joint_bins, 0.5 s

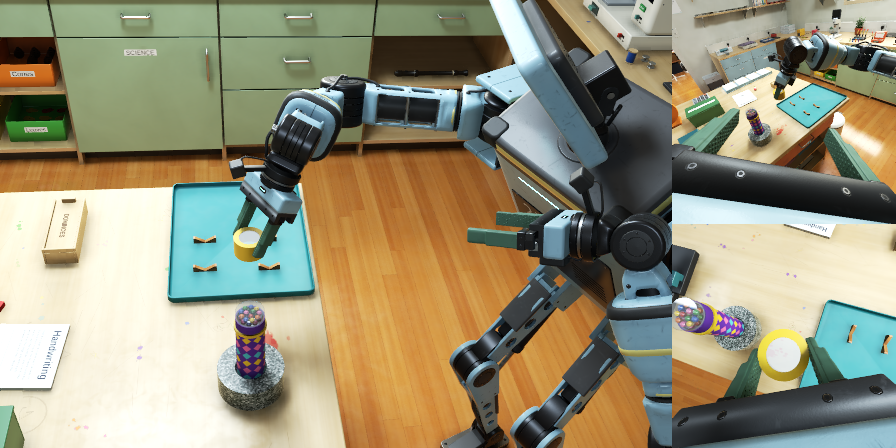R joints 119 40 -72 88 70 -86 -141, 663 -241 210, 46 4 -89, 11 -99 1, 56. L joints 99 39 -22 133 -96 76 2, 432 95 409, 47 -82 -32, -86 -36 -35, 110. Torso joints 353. Camera 1092 644 1091, -44 -63 -65, -85 52 6

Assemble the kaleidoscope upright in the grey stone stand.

138 83 130 86 132 129 98 110 128 128 128 128 128 128 128 255 128
